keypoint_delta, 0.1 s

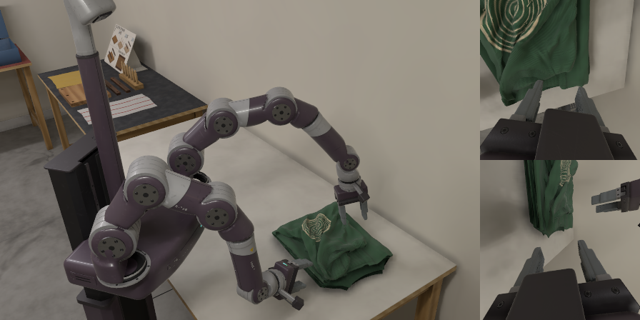R 124 983 1028, 65 42 63, 30 -91 30, 60. L 311 951 1242, 15 99 -1, 98 -15 10, 58. Base. Camera 1137, -3 50 87, 100 6 0

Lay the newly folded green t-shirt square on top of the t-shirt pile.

R501500500 L521526510485505503493497500 B500500500
